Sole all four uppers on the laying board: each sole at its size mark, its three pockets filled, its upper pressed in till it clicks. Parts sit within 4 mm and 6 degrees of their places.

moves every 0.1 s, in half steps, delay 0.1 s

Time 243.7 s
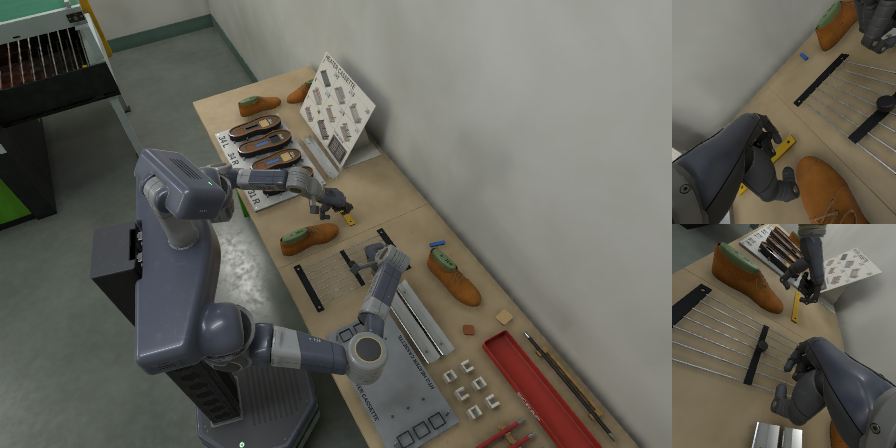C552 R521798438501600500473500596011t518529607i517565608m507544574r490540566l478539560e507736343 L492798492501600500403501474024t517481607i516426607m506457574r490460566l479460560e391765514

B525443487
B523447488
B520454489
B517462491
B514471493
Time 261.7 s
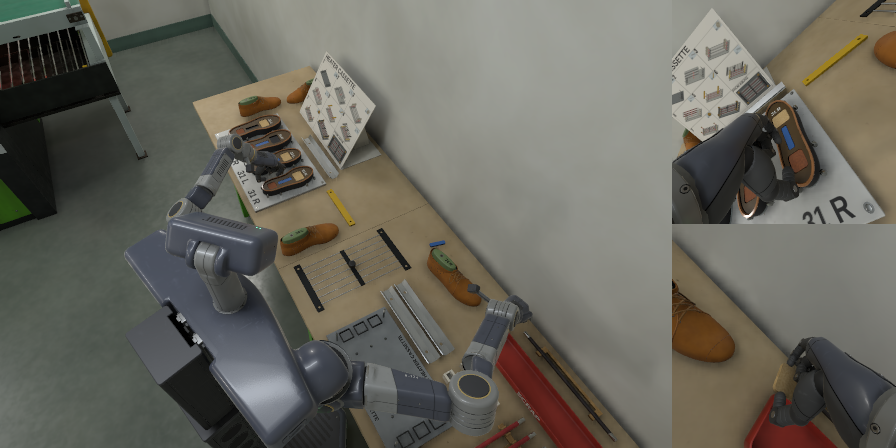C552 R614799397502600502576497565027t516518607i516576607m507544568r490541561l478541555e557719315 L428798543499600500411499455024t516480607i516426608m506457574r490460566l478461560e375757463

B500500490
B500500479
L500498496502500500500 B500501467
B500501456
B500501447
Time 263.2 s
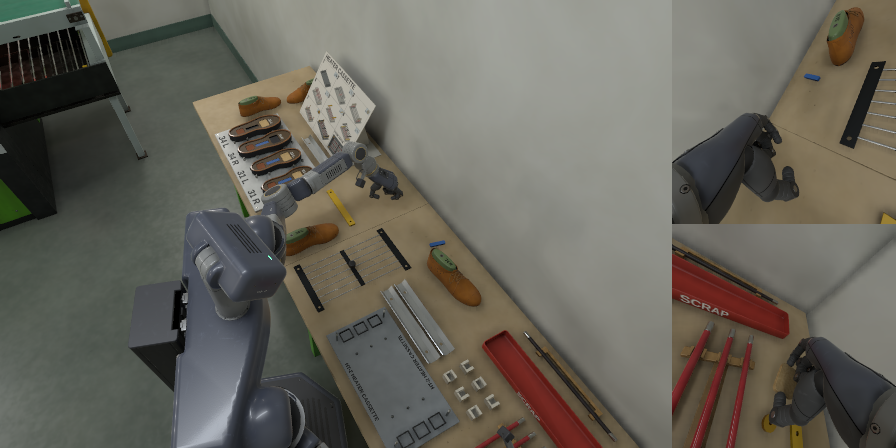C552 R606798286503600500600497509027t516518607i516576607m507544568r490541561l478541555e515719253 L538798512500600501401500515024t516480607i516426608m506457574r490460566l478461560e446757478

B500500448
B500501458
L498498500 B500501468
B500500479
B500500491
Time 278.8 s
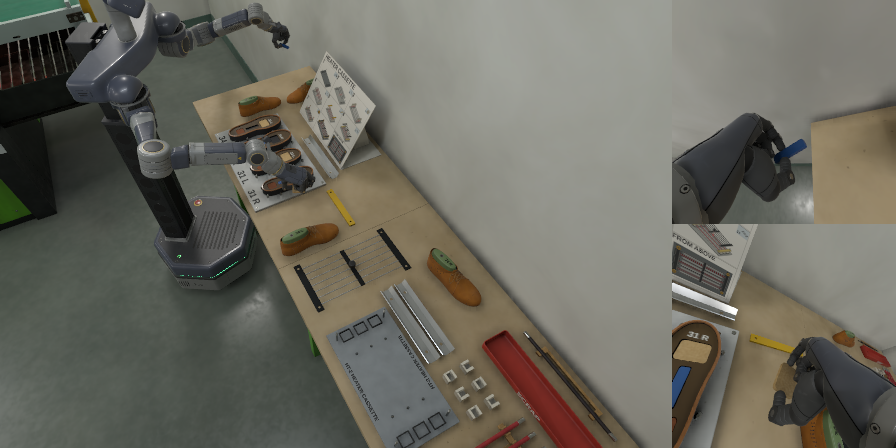C552 R455789522502600500599498515026t517519606i516576607m507544568r490541560l478541555e356722492 L426777739502600502441503419003t517467606i518441608m506457568r490459561l478460555e337756732

R462510600500436500500e510534504
R460512600500436500500e514540508
R460512600500436502500e522540514
R462512598500436502500e530534520
R462512600500436500500e540532528
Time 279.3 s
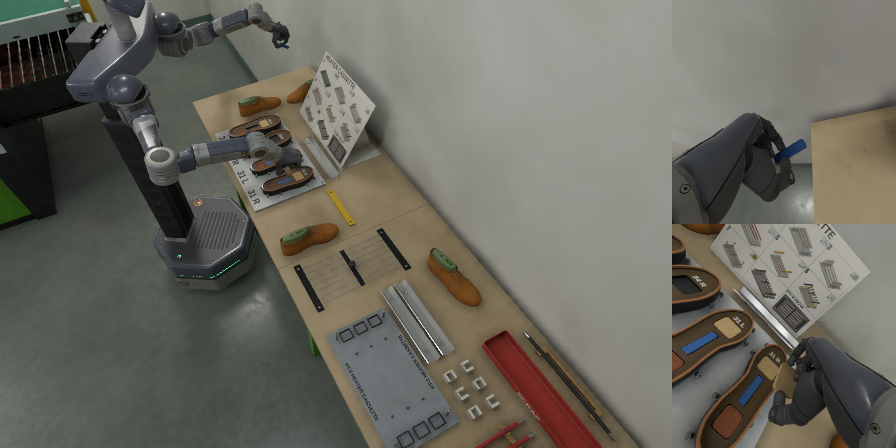C552 R445792550501600500573499568026t517519606i516576607m507544568r490541560l478541555e358731493 L426777739502600502441503419003t517467606i518441608m506457568r490459561l478460555e337756732

R460512600500436500500e542528532
R460512600500436502500
R460512598498438502500
R462512598498438500500e556516554
R462514598500436500500t499501500e556516562
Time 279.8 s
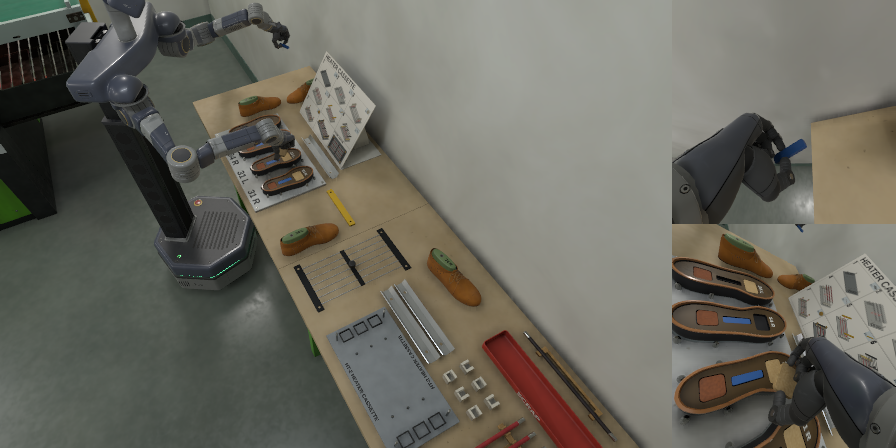C552 R435796577500600499521501598026t517519606i516576607m507544568r490541560l478541555e370738503 L426777739502600502441503419003t517467606i518441608m506457568r490459561l478460555e337756732

R460514598500436500500e558514572
R460516596500438500500e556510578
R464518592500442500500
R470520572500454498500
R478520546500470498500
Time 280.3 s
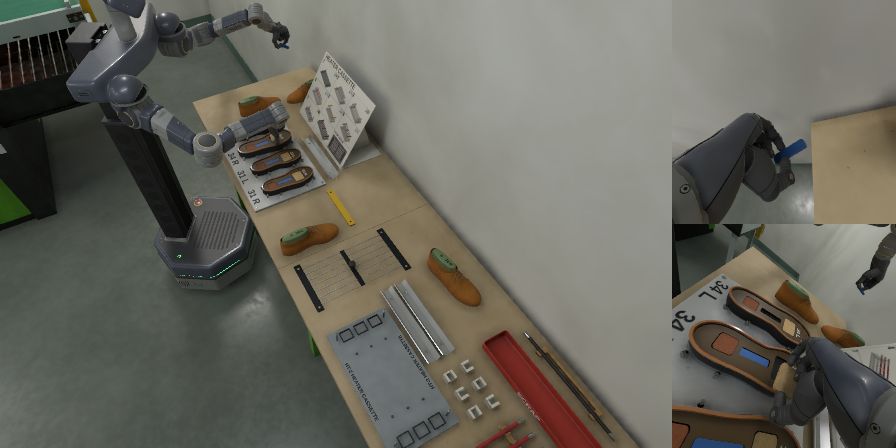C552 R425800604500600499464501593026t516519606i516576607m507544568r490541560l478541555e385742522 L426778739502600502441503419003t517467606i518441608m506457568r490459561l478460555e337756732

R488514520500486500500
R496504504500496500500
hold
hold
R498500498
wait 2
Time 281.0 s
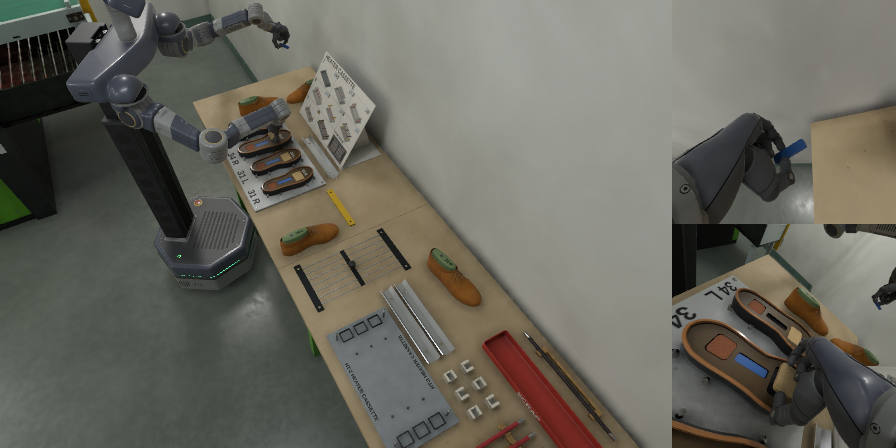C552 R423803608501600499455502589026t516519606i516576607m507544568r490541560l478541555e388744529 L426777739502600502441503419003t517467606i518441608m506457568r490459561l478460555e337756732

R498500496
hold
hold
hold
R498510498
R500520500
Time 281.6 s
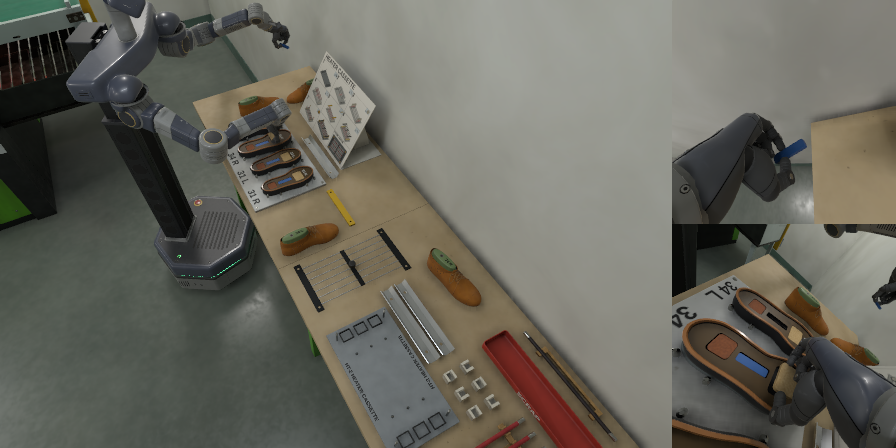C552 R423803608501600499455502589026t516519606i516576607m507544568r490541560l478541555e388744529 L426777739502600502441503419003t517467606i518441608m506457568r490459561l478460555e337756732

R500516500
hold
hold
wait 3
R498496498
hold
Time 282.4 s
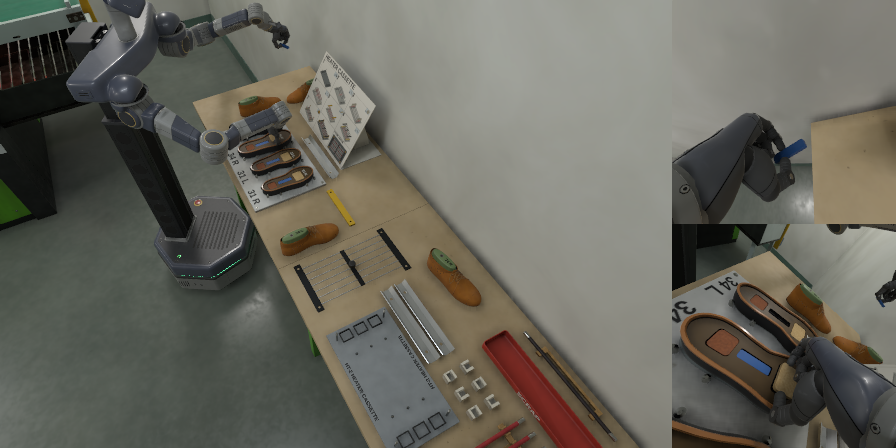C552 R424806608501600499455502590026t516519606i516576607m507544568r490541560l478541555e388745530 L426777739502600502441503419003t517467606i518441608m506457568r490459561l478460555e337756732

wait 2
Rt500501500i500499500
Rt499500500i500499500
Rt499499500i500502500
Rt499497500i499503501 Lt501498498i501502499
hold
Rt501498501i500501500m500500501r500500501l500500501
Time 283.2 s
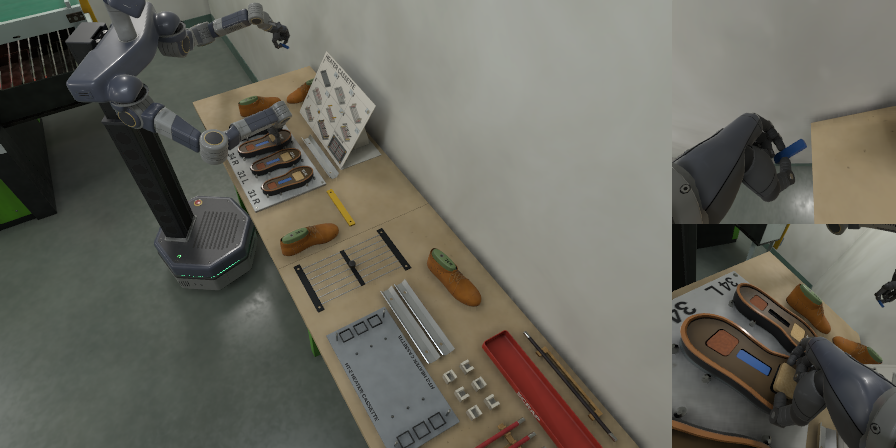C552 R424806608501600499455502590029t515518607i516578608m507544568r490541560l478541555e388745530 L426777739502600502441503419003t517467606i518441608m506457568r490459561l478460555e337756732

R496486496m500500503r500500502l500500502 L494500484
R496464494m500500504e504476494 L488506458500502500500
R490444474t500499500m500500504r500500502l500500502e498466476 L482512426500506500500
R480430440m500500503r500500502e480466446 L476514400500510500500
R476430424502500500500r500500502e472472438 L472516386498516502500
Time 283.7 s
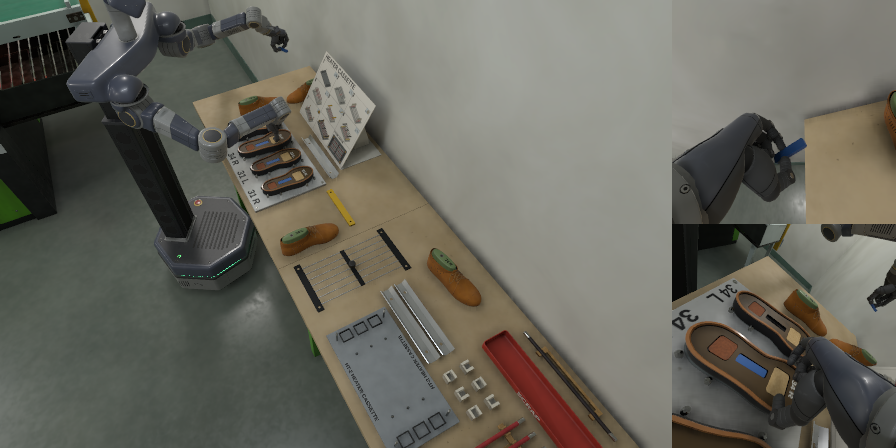C552 R423799606501600498455502589031t516515607i516579608m507544572r490541563l478540557e387741527 L424779731502600502439503420002t518466606i519441608m506457568r490459561l478460555e337758731

R480444432r500500502l500499501e472478448 L470518382498524502500
R486466458e482486470 L470522382498532502500
R492486484500498502500r500499501l501499501 L470522384498538502500
Rr500499501 L472522386498546502500e506516490
L472520386498554502500t500499500e506510494
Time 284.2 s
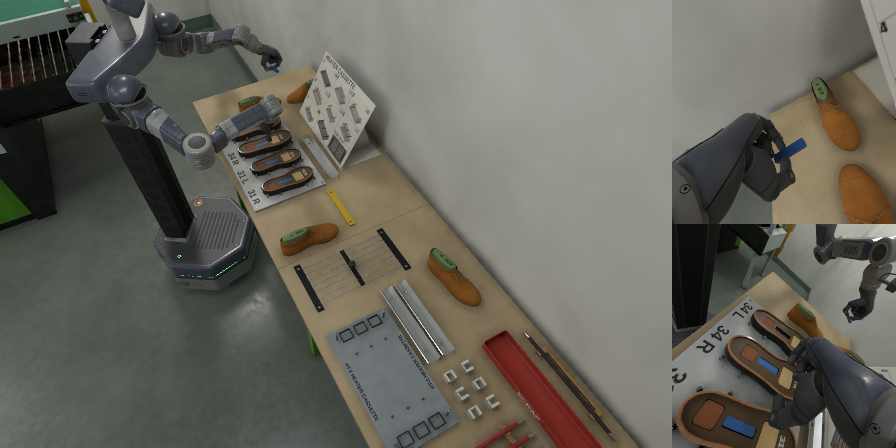C552 R419787592501600500455501589032t516515607i516579608m507544574r490541565l478539559e381736515 L417785699501600501422502438002t518466606i519441608m506457568r490459561l478460555e338765727

L472520388498558502500e506510494
R498498498 L474518392500560502500e508510494
L476518402500560502500e508502496
L478518410498560500500e506498498
L478516414498560500500e512496500
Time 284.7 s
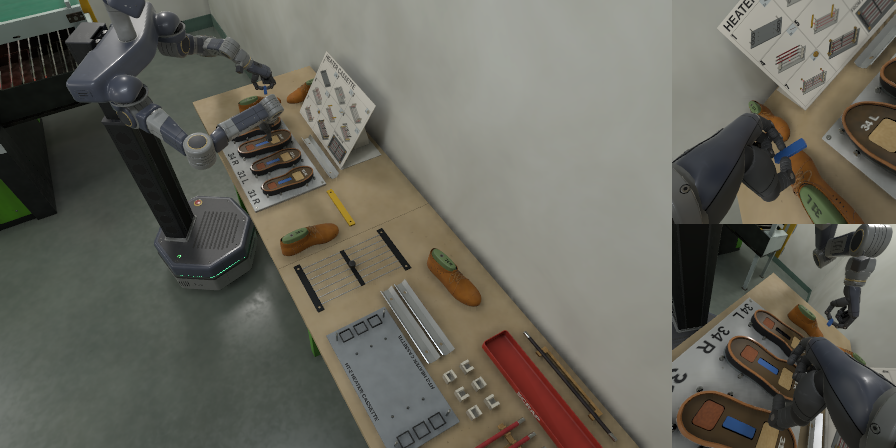C552 R419787592500600500455501589032t516515607i516579608m507544574r490540566l479539559e381736515 L410790670500600501401500487003t518467606i519441608m506457568r490459561l478460555e340767726

L478516420500562502500
L480516424500562502500
L482516428498560500500
L484516432498560500500
L484516434500560500500
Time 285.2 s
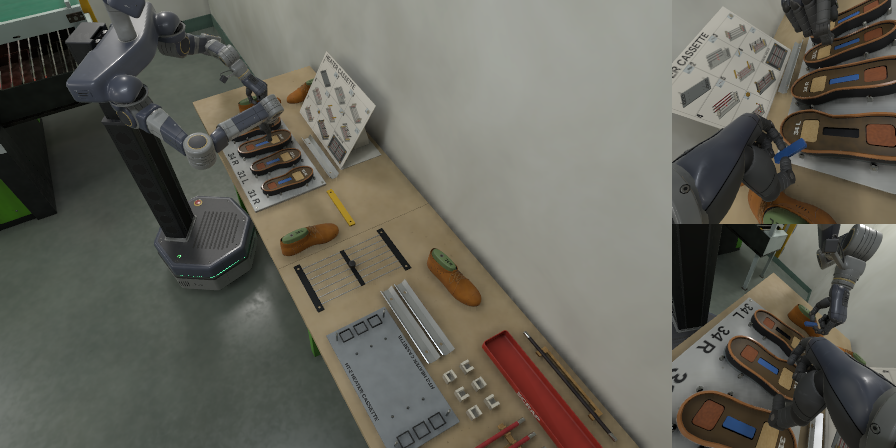C552 R419787592500600499455501589032t516515607i516579608m507544574r490540566l479539559e381736515 L405795648499600501410499544003t518467606i519441608m506457568r490459561l478460555e345765725

L484518436500560500500
L484520440500560500500
L486526450500550500500e542486490
L490532466500534500500
L494528482500518500500
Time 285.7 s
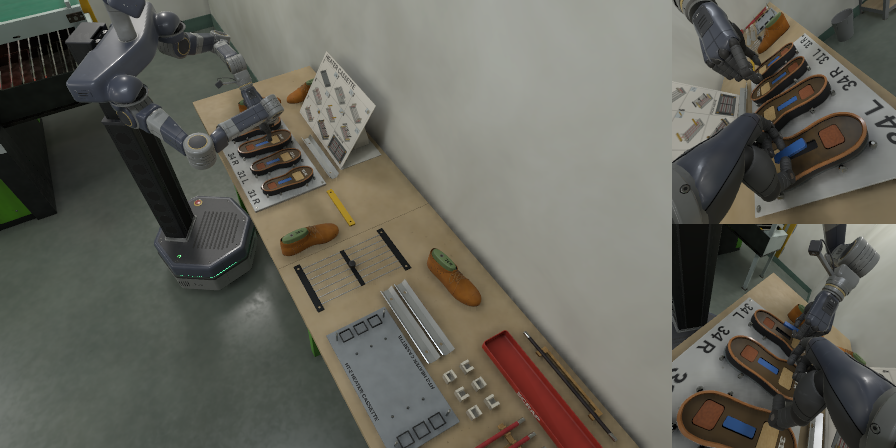C552 R419787592500600499455501589032t516515607i516579608m507544574r490540566l479539559e381736515 L401801631499600502446498584003t518467606i519441608m506457568r490459561l478460555e357761723

hold
hold
hold
hold
hold
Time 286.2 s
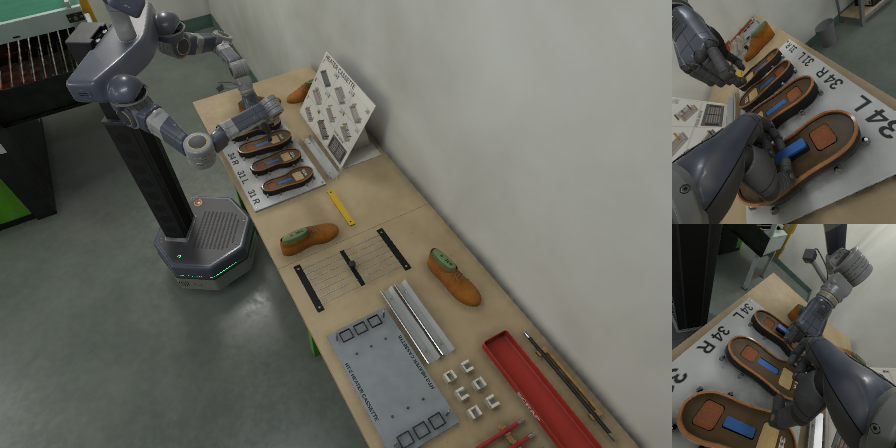C552 R419787592500600499455501589032t516515607i516579608m507544574r490540566l479539559e381736515 L401805629499600502453498588003t518467606i519441608m506457568r490459561l478460555e358762722

L498498498
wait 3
L498504502
L498510506
hold
L498502502
hold
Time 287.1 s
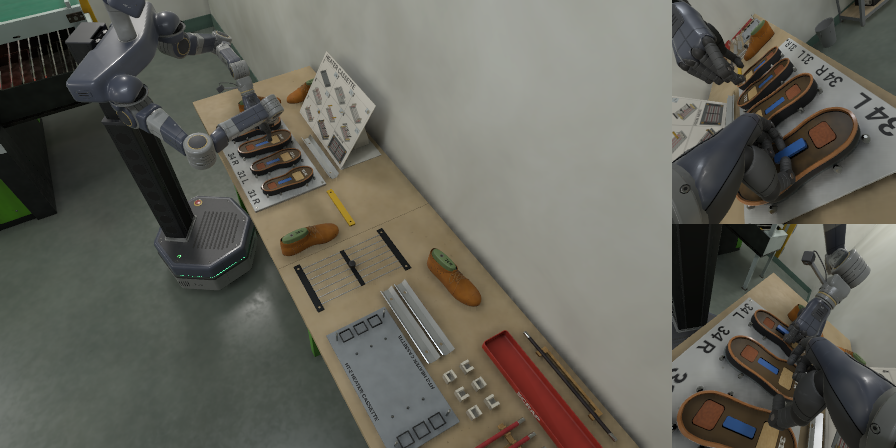C552 R419787592500600499455501589032t516515607i516579608m507544574r490540566l479539559e381736515 L401806630499600502453498588003t518467606i519441608m506457568r490459561l478460555e357762722

hold
Lt500499499i500502499
Lt500499500i500501500
Lt500501500i500499500
Lt500502500i500498500
Lt500504501i500496500
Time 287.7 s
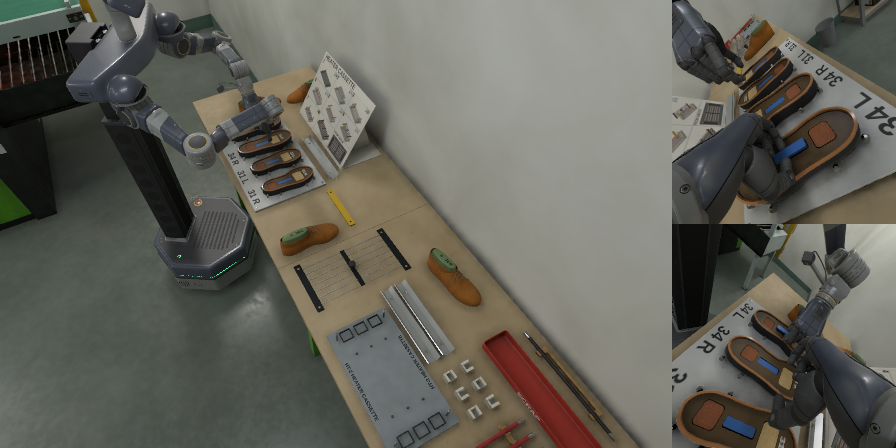C552 R419787592500600499455501589032t516515607i516579608m507544574r490540566l479539559e381736515 L401806630499600502453498588004t518467606i519440608m506457568r490459561l478460555e357762723

Lt500504500i500496500
Li499496500m500500502r500500502l500500501
Lm500500504l500501503
L498496500m500500504r500500502
L498486498m500500503r500500502l501501503
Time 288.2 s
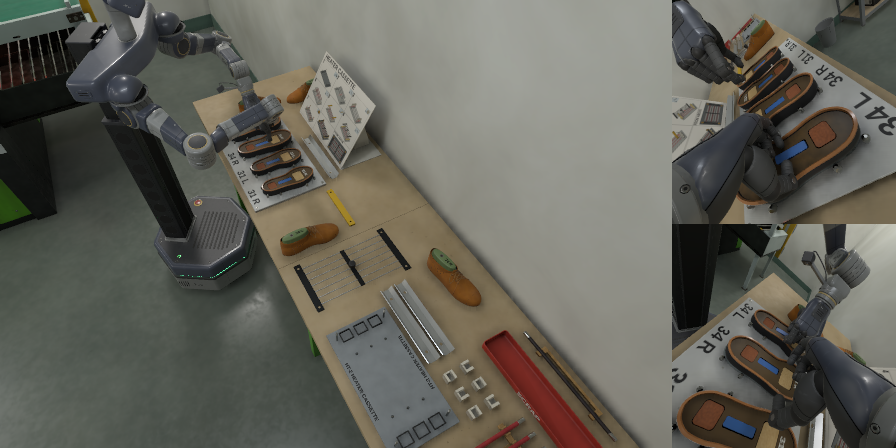C552 R419787592500600499455501589032t516515607i516579608m507544574r490540566l479539559e381736515 L401806630499600502453498588011t518472606i518435608m506457571r490459563l478460557e357762723

L498472498r500500502
L498456500m500500501r500500502
L498446500498502500500
L498448500
L498460500498500500500
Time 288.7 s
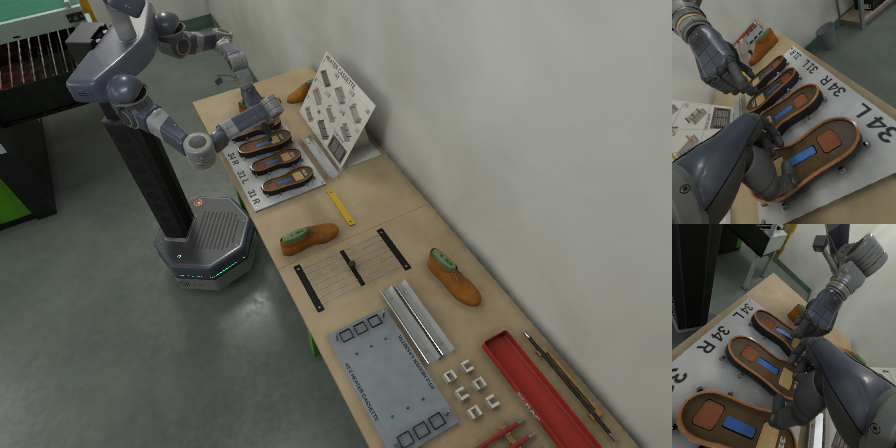C552 R419787592500600499455501589032t516515607i516579608m507544574r490540566l479539559e381736515 L401796630499600501454499589011t518472606i518435608m506457574r490459566l479461560e360759723

L498478500
hold
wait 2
Lt500500501i499499502m500500501
Lt500506509i499491511m499499512r500500504l500500501
Lt501521517i500476517m498488533r499499526l501503513
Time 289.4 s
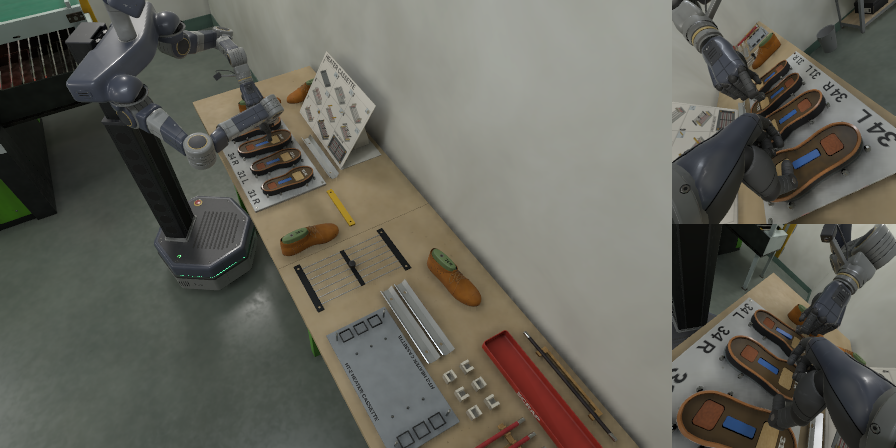C552 R419787592500600499455501589032t516515607i516579608m507544574r490540566l479539559e381736515 L401792630499600500453499588012t518472607i517434610m506457575r490459566l479461560e361757724

Lt500532515i503467512m498458546r497474550l499491537
Lt498532507i504474504m499445537r497441549l495459546
Lt497520500m500456516r499442527l492433525
Lt497509498i502494499m500474502r500466505l494450505
Lr500484498l499478495
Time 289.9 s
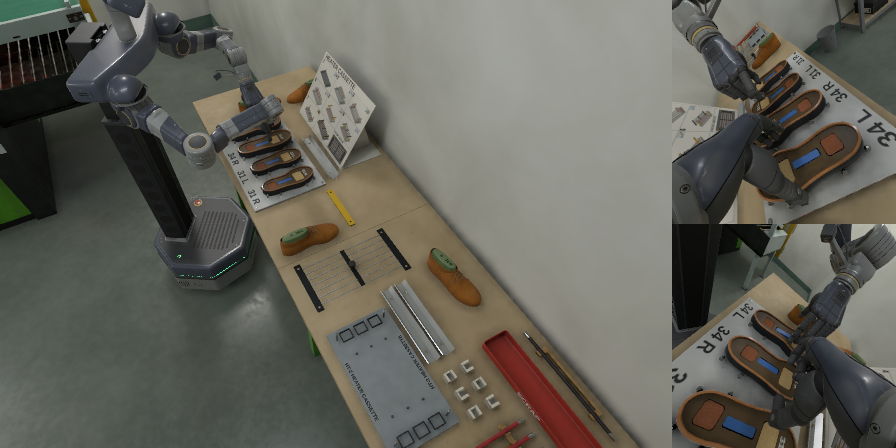C552 R419787592500600499455501589032t516515607i516579608m507544574r490540566l479539559e381736515 L401792630499600500453499588096t516510624i520396625m504402626r488404624l473410608e361757724

Ll500494497
Ll500495498
Lt500496502i500502501m500501500r500500499l499497499
L510490514t500484502i500510501m500510500r500509500l500505503
L528478536t500484501i500511501m500512500r500511500l500509505
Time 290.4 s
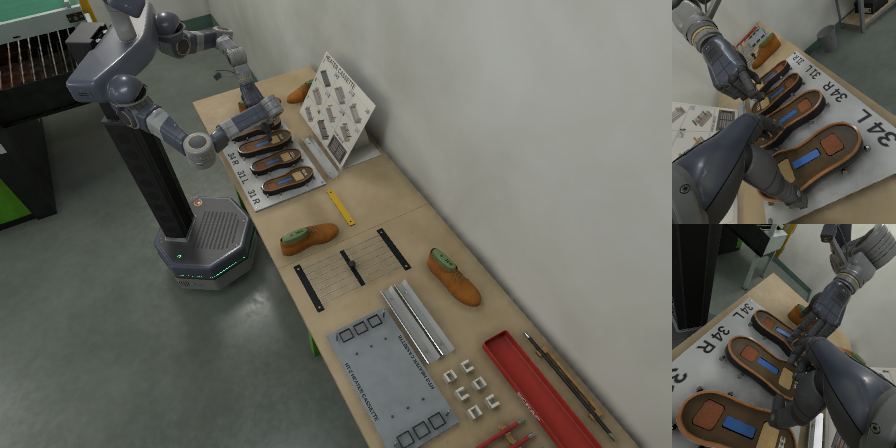C552 R419787592500600499455501589032t516515607i516579608m507544574r490540566l479539559e381736515 L401792630499600500454499589096t515510624i521396625m504395625r487395622l472397603e361757724

L548466560t500489500i500512500m500512500r500512500l501509504e484472522
L560458576i500505500m500505500r500510500l501504502e484468522
L568452586i500505500m500505500r500504500l500503501e488470518
L570450588t500499498i500503500m500504500r500503500e496472512
L572452588t500501500i500505500m500504500e504472508
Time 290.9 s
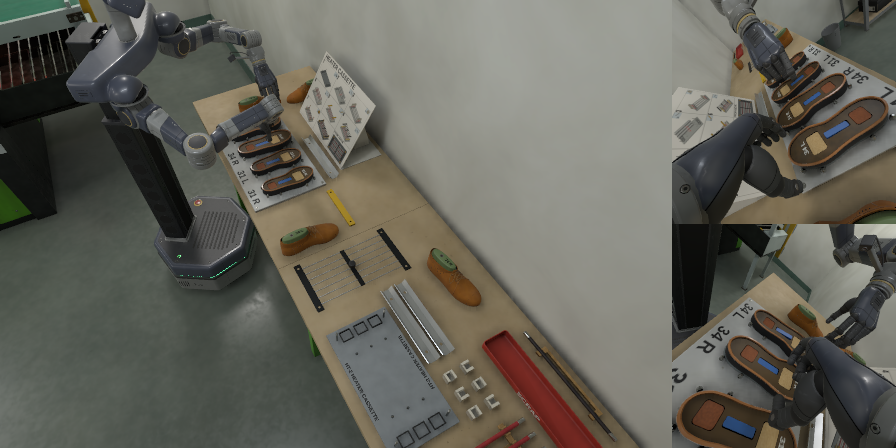C552 R419787592500600499455501589032t516515607i516579608m507544574r490540566l479539559e381736515 L416781649499600500453500588071t515496625i521410625m504410625r487410622l473410609e357750728

L572454588t500501500i500501500m500501500r500501500e514472502
L572456588t500499500e522472498
L572458588e526470496
L572462590e532468492
L574468592e538468486
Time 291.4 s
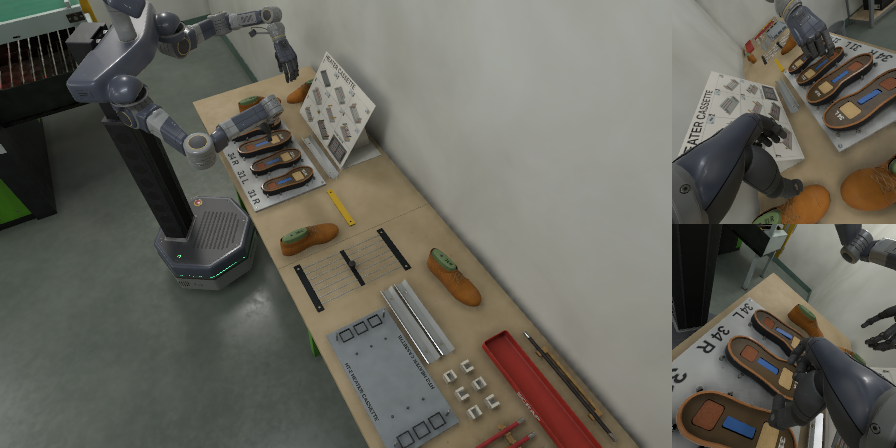C552 R419787592500600499455501589032t516515607i516579608m507544574r490540566l479539559e381736515 L437769674499600500454500589068t515495625i521412625m504412625r487411622l473412609e360743729

L574490592e544474480
L570516588e544484476
L552556566502500498500e530510478
L528592538e516536482
L510596518e508544486
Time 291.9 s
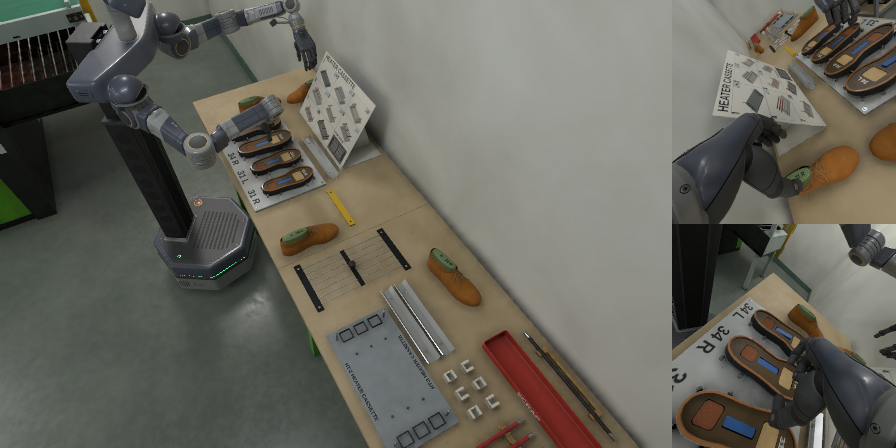C552 R419787592500600499455501589032t516515607i516579608m507544574r490540566l479539559e381736515 L454775695500600499454500589068t515494624i521412625m504412625r487411622l473412609e370738724

L502574504e502534490
L498542498
L496516498
hold
hold
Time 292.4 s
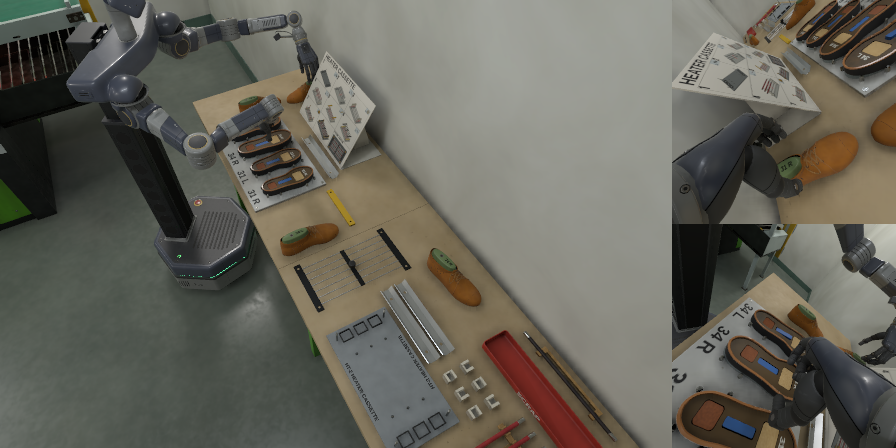C552 R419787592500600499455501589032t516515607i516579608m507544574r490540566l479539559e381736515 L455789697500600500454500589068t515494624i521412625m504412625r487411622l473412609e370746723

hold
hold
hold
L498496496
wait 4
Re500518504
Re498534506
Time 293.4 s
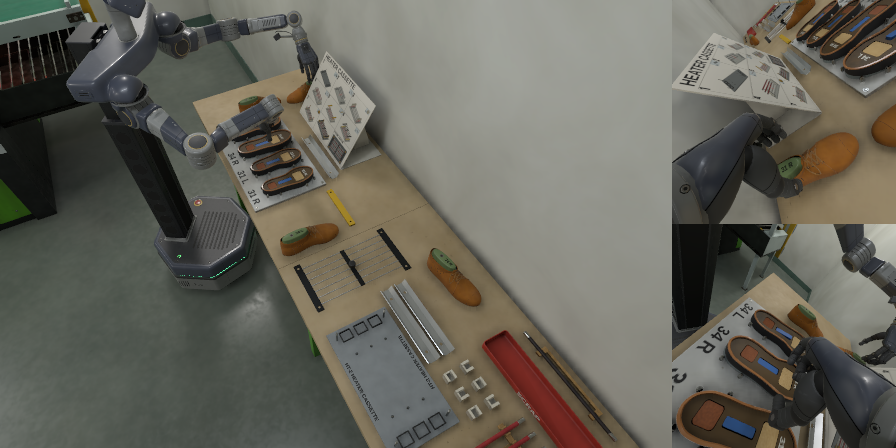C552 R419787592500600499455501589032t516515607i516579608m507544574r490540566l479539559e381736515 L455789697500600500454500589068t515494624i521412625m504412625r487411622l473412609e370746723

Re498536508
hold
hold
R468504506500504500500t499497504i499504506
R438510516500510500500t499494509i499506509
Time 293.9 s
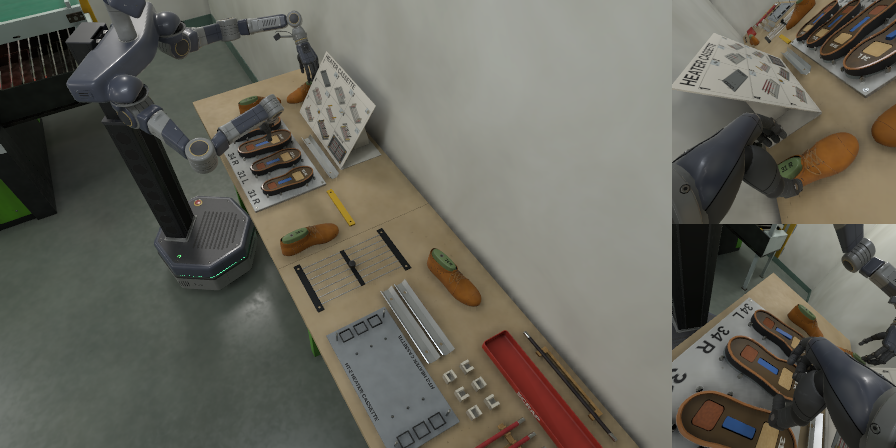C552 R419787592500600500455500589032t516515607i516579608m507544574r490540566l479539559e381742516 L455789697500600500454500589068t515494624i521412625m504412625r487411622l473412609e370746723

R416518532500526498500e466518464
R410522546500544498500e466514466
R426520552500556500500e474510474
R450516552502562500500e490500490
R470514552502564500500
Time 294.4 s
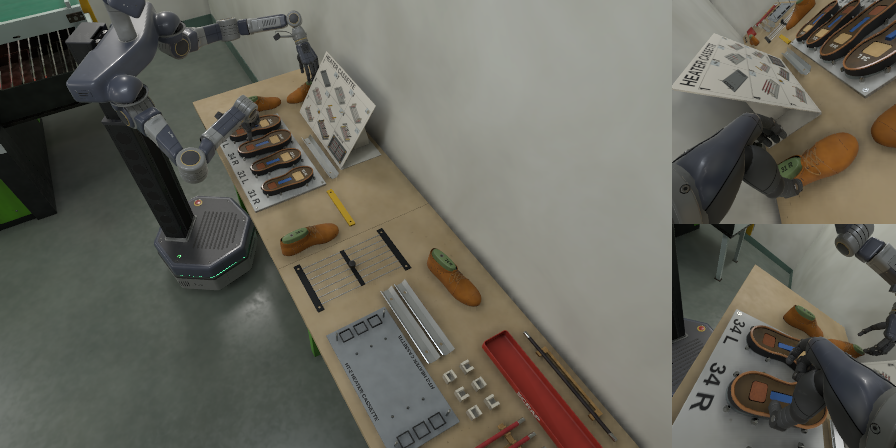C552 R399792602501600498484502599041t515509616i515585617m507544574r490540566l479539559e373746508 L455789697500600500454500589068t515494624i521412625m504412625r487411622l473412609e370746723

R482512550502566500500
R490510548502566500500
R494510546502564500500
R500508546502564500500
R504508544502566500500
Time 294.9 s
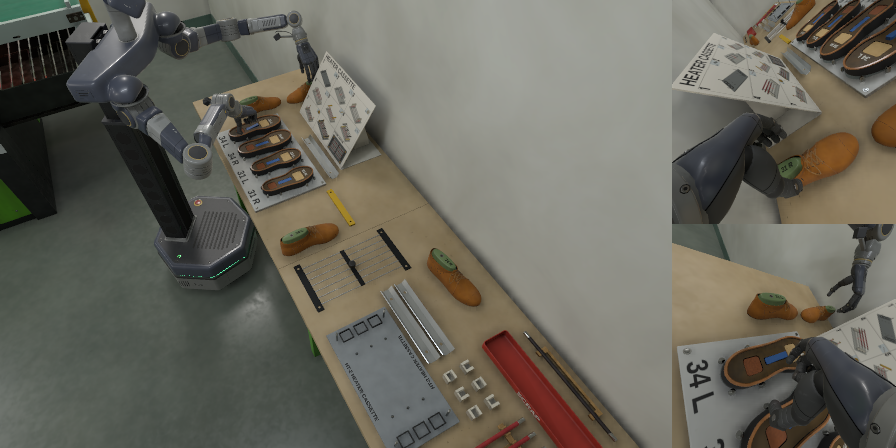C552 R395795616500600499542501591041t515509616i515585617m507544574r490540566l479539559e378746514 L455789697500600500454500589068t515494624i521412625m504412625r487411622l473412609e370746722

R510508542500566500500
R512506540500562498500
R508504534500550498500e526516576
R506504522500536498500
R502502510500520500500
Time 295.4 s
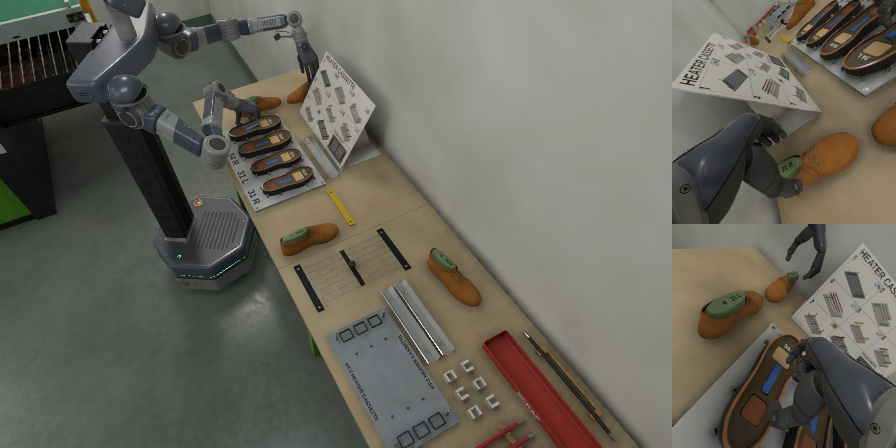C552 R397798627500600500584500554041t515509616i515585617m507544574r490540566l479539559e387754535 L455789697500600500454500589068t515494624i521412625m504412625r487411622l473412609e370746723

hold
hold
Rt500498502i500501503
R498498498
R498500498
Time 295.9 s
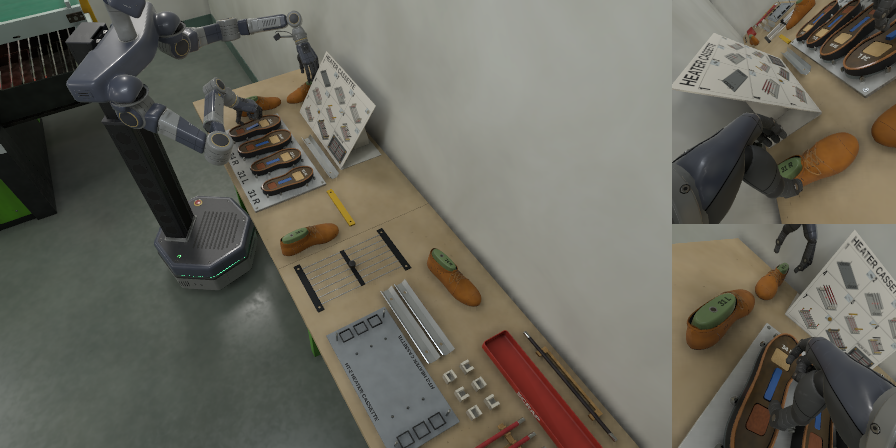C552 R398798629500600500589500546042t515508617i515586618m507544574r490540566l479539559e388755539 L455789696500600500454500589068t515494624i521412625m504412625r487411622l473412609e370746722

R500512498
R500524498
R500528498
R500524498
R496514496
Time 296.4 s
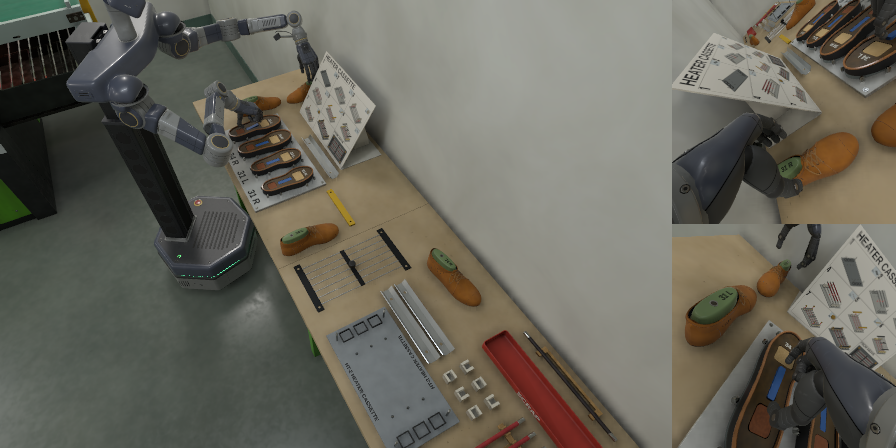C552 R398802629500600499588500547043t515507618i515586620m507544574r490540566l479539559e386757538 L455789697500600500454500589068t515494624i521412625m504412625r487411622l473412609e370746723

R490504494
R488500494
R488498494
R492488494i500499499e504490498
R494478496e506486500
